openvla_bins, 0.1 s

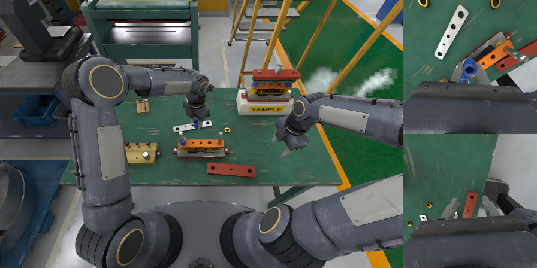R 299 49 645, 0 56 83, 24 81 -54, 60. L -20 -51 757, 0 56 83, 71 59 -39, 31. Base. Head 0 56. Camera 765, 0 -56 -83

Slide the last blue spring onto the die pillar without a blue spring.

128 128 128 128 128 128 139 142 130 118 128 128 128 1 128 128 128 128 128
